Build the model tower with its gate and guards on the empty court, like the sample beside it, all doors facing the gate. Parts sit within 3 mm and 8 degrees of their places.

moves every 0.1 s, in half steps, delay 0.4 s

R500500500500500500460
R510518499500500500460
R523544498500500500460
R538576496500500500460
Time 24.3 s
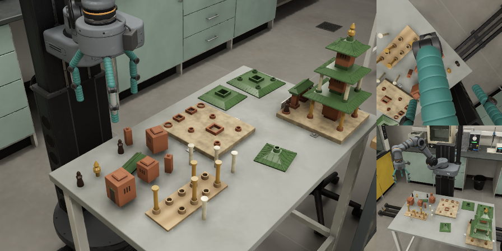C534 R460628460500600501431500428128e444548516

R549602493500500500460
R554616493500500500460
R555620495498500499460
R555620495498500499460
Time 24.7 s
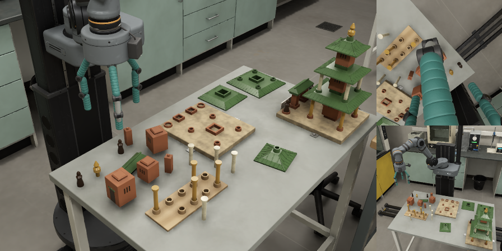C534 R463634460500600501431501428111e446549515

R553620495498500499460
R542606493497500498461
R529584495
R515550498
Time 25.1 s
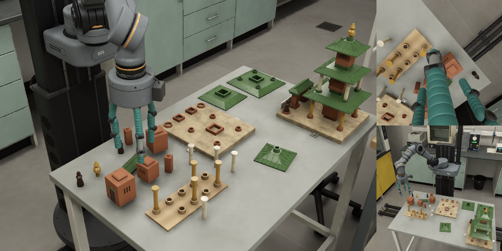C534 R475660459499600502431501428074e455557507

R507520500
hold
hold
R498500499
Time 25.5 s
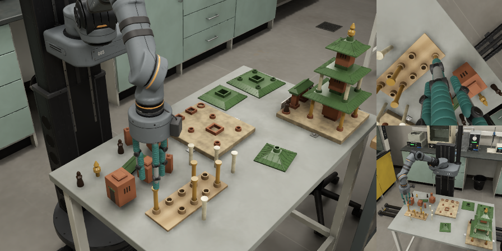C534 R483681458499600501431500428038e464569499

R498510499501500498500
R498522499503500499500
R499526497
R501526498
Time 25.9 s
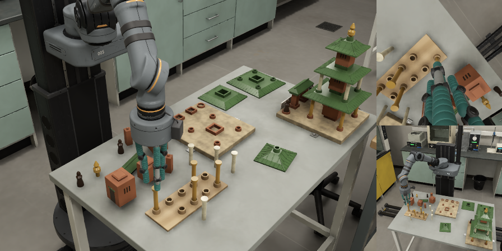C534 R483682458500600500431500428031e465570499

R501520498
R500514500498500499483
R500508500
R500502500500500500500
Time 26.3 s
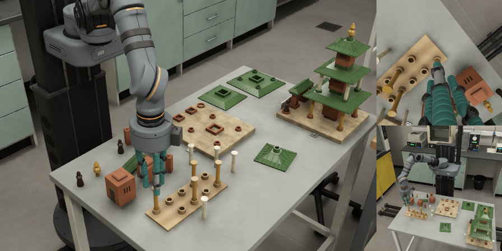C534 R483686457500600502431501428031e465573497

hold
hold
hold
R500498500
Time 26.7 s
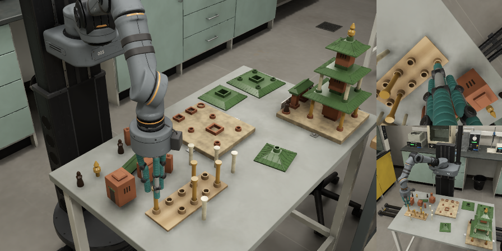C534 R483689457501600501431501428020e465575496

R500482500
R502464504
R512448519
R523442538
R539440562
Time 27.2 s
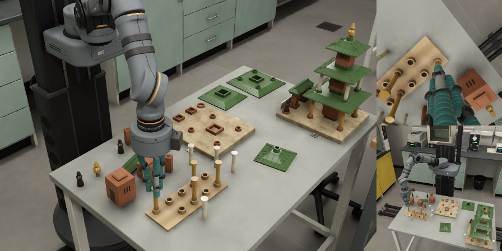C534 R483689457500600501431501428018e465575496

R551444581
R559454594
R562466598502498501500
R563478599
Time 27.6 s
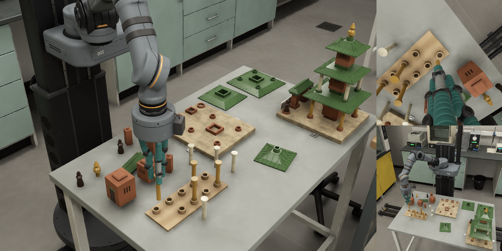C534 R486679461501600501431501428018e466567502

R565488600
R564500601
R565510600
R565522600
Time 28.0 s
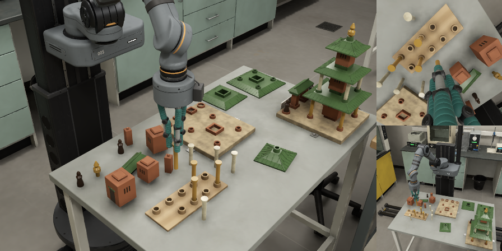C534 R498668481501600500431501427018e472556517

R564532597500498500500
R560544592
R554550583
R539548562
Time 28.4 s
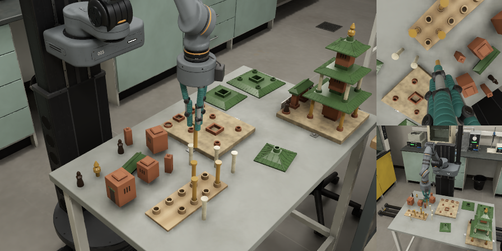C534 R511668503500600501432500427018e481552531

R524540541
R510524518
hold
hold
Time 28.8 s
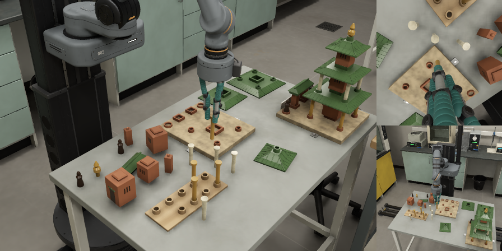C534 R524677523499600500432500426018e495555541

hold
hold
R503504499
R503510499497500501500
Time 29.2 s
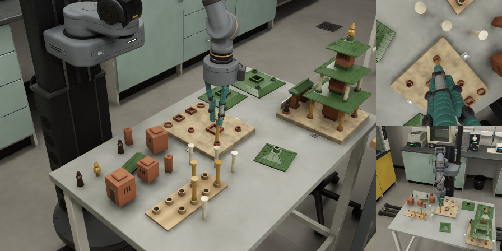C534 R527683529500600500432500426018e500559543

R503512499
R500512500
R500510500
R500510500
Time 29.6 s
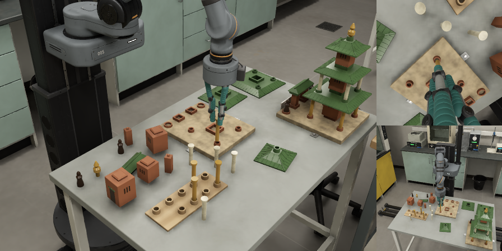C534 R528683528500600500432500426018e500559543

R500512500
R500510500
hold
R500500500
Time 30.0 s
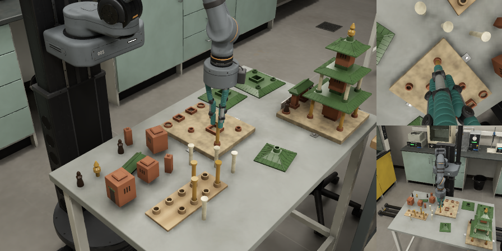C534 R528685528500600499432499426018e502560543

hold
hold
hold
hold
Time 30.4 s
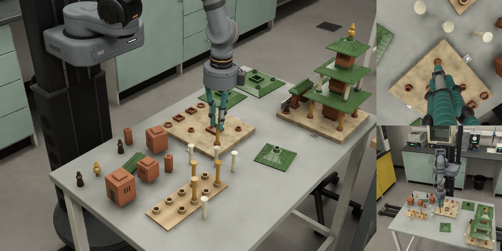C534 R528687528500600499432499427018e502561542

hold
R500500500500500500513
hold
hold
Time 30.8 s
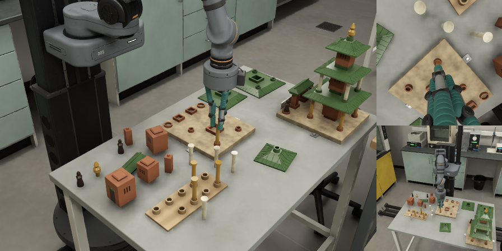C534 R528687528500600499432499426018e502561542

hold
hold
hold
R500490500
R500474500
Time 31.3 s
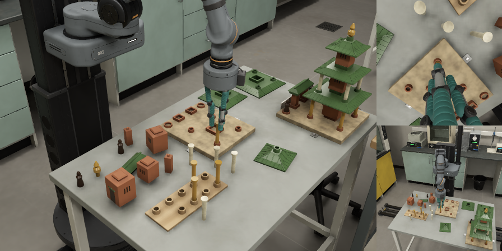C534 R528687528500600499432499427028e502561542

R498458492
R493446474
R483448444
R469462410
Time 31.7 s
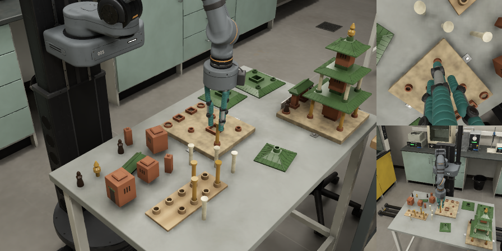C534 R528686528500600499432499427031e502561543

R463482385502500501500
R462496377
R460508378
R462514380500500500500
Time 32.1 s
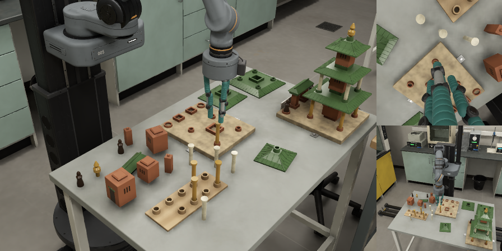C534 R526675522500600499432499426031e495555542

R462518380
R463524382
R467530399
R476532426498500499500
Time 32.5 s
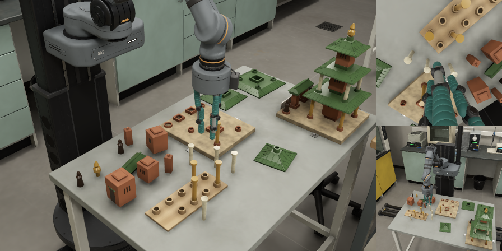C534 R518674497499600500432500426031e487559526

R487524457
R496510483498500499500
hold
R502500501
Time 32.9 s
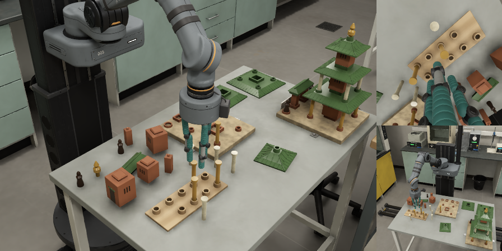C534 R510679472499600501432501426031e482570509

hold
R502506501
R502516501
R500524500
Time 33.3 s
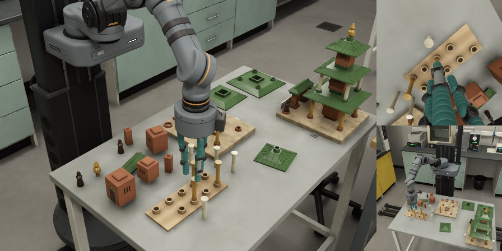C534 R509682466500600501432501426031e481574505

R500528500
R500526500
R500518500
R500510500500500500483
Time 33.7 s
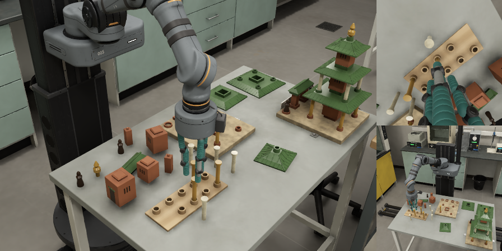C534 R509684466500600501432501426031e482575505

hold
hold
hold
R500500500
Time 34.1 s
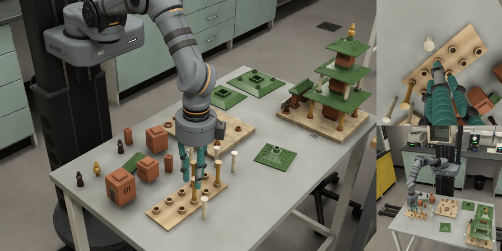C534 R509689466500600501432501426031e483578504

hold
hold
hold
hold
